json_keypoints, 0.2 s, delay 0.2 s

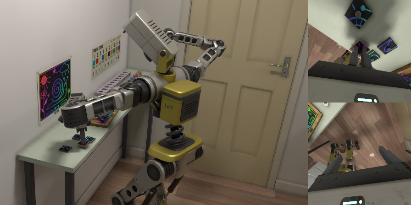R 269 -300 257, 0 0 -100, 0 -100 0, 110. L 242 312 36, -8 -11 -99, 81 -58 0, 11. Base. Camera -942 1292 904, 57 -72 -39, -76 -65 9
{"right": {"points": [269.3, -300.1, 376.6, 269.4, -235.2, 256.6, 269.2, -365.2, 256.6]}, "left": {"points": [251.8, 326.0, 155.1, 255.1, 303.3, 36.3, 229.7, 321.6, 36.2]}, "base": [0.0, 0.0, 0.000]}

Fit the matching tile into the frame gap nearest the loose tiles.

{"right": {"points": [269.2, -300.2, 376.6, 269.4, -235.2, 256.6, 269.2, -365.2, 256.6]}, "left": {"points": [268.4, 306.1, 199.5, 264.8, 286.9, 80.7, 250.2, 300.6, 80.6]}, "base": [-0.1, 0.0, 0.000]}
